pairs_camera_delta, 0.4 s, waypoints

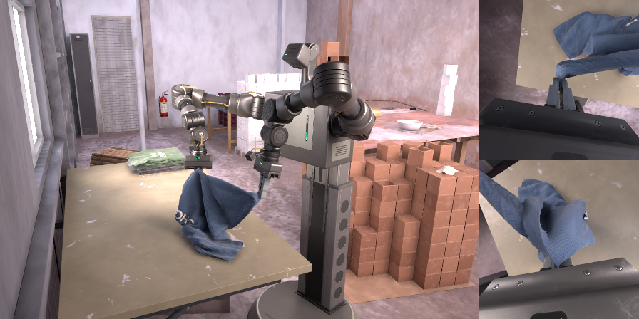R -166 103 1507, 4 94 -34, -100 1 -7, 3. L 76 118 1274, -18 96 20, -39 -25 88, 4. Base. Camera 1467, 0 -96 -27

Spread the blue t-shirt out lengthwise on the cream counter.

R: position x=-7 y=-40 z=+33 rotation rx=+0.9 ry=+1.1 rz=+0.2 grip=-3 | L: position x=+2 y=-30 z=-15 rotation rx=+0.4 ry=+0.4 rz=-1.1 grip=-3 | base forward=+0 left=+0 turn_left=+0.0
